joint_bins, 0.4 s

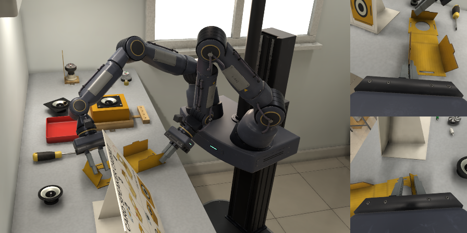R joints -1 66 6 57 24 57 88, 634 0 51, 1 71 -71, 99 -9 -8, 28. L joints -39 55 2 136 50 -62 164, 401 27 25, 78 -1 -63, -1 -100 0, 2. Torso joints 513. Base. Camera 1112 1029 854, -53 -70 -47, -81 58 5

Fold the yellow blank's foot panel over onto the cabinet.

137 145 129 95 121 147 106 66 128 128 128 128 128 128 128 0 128 128 128 128
